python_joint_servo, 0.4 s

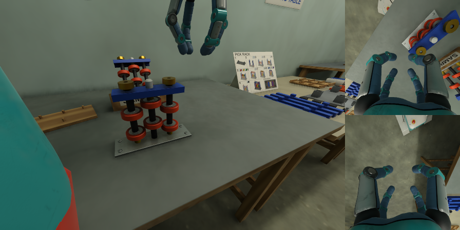R joints 130 80 -119 126 117 -71 37, 355 -286 218, 0 0 -100, 94 33 0, 57, tips 0 -35 123, 35 0 123, 0 35 123, -35 0 123. L joints 83 63 -56 125 -74 100 -123, 349 201 218, -1 0 -100, -91 42 0, 37, tips 0 25 123, 26 0 123, 0 -25 123, -26 0 123. Torso joints 448. Base. Head 44 30. Camera 142 63 216, 62 60 -50, 69 -72 0
right.servo_j([2.269, 1.405, -2.077, 2.196, 2.036, -1.247, 0.641])
right.gripper.move(0.057)
right.move_thumb(0.000, -0.035, 0.123)
right.move_index(0.035, 0.000, 0.123)
right.move_middle(0.000, 0.035, 0.123)
right.move_ring(-0.035, 0.000, 0.123)
left.servo_j([1.455, 1.095, -0.969, 2.184, -1.299, 1.737, -2.144])
left.gripper.move(0.037)
left.move_thumb(0.000, 0.025, 0.123)
left.move_index(0.026, 0.000, 0.123)
left.move_middle(0.000, -0.025, 0.123)
left.move_ring(-0.026, 0.000, 0.123)
torso.move(0.448)
base.move(0.000, 0.000, 0.000)
head.move(0.767, 0.521)

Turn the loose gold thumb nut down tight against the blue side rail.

finish()
